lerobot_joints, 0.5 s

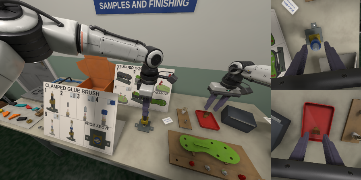R joints 101 42 -113 54 -74 82 -163, 588 -400 93, 0 0 -100, 12 99 0, 38. L joints 120 5 -118 81 125 -73 145, 467 -4 162, 0 0 -100, -99 16 0, 46. Torso joints 387. Base. Camera 157 11 511, 80 10 -60, 13 -99 0
{"right_j1.pos": 100.6, "right_j2.pos": 41.6, "right_j3.pos": -113.1, "right_j4.pos": 54.3, "right_j5.pos": -74.0, "right_j6.pos": 81.8, "right_j7.pos": -163.2, "right_grip.pos": 30, "left_j1.pos": 119.8, "left_j2.pos": 4.9, "left_j3.pos": -118.1, "left_j4.pos": 81.4, "left_j5.pos": 125.0, "left_j6.pos": -72.8, "left_j7.pos": 144.6, "left_grip.pos": 36, "t1.pos": 387.1, "forward.pos": 0.0, "left.pos": 0.0, "turn_left.pos": 0.0}

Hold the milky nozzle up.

{"right_j1.pos": 100.7, "right_j2.pos": 41.6, "right_j3.pos": -113.1, "right_j4.pos": 54.3, "right_j5.pos": -74.0, "right_j6.pos": 81.8, "right_j7.pos": -163.2, "right_grip.pos": 30, "left_j1.pos": 119.8, "left_j2.pos": 4.9, "left_j3.pos": -118.0, "left_j4.pos": 81.4, "left_j5.pos": 125.0, "left_j6.pos": -72.9, "left_j7.pos": 144.6, "left_grip.pos": 0, "t1.pos": 387.1, "forward.pos": 0.0, "left.pos": 0.0, "turn_left.pos": 0.0}
